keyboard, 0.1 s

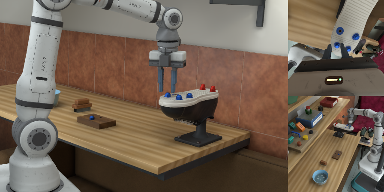R 86 276 1416, 3 100 2, 95 -2 -30, 29. Base. Camera 478, 1 21 98, 100 -4 0

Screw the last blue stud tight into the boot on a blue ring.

> a8 w8 i1 q2 l3
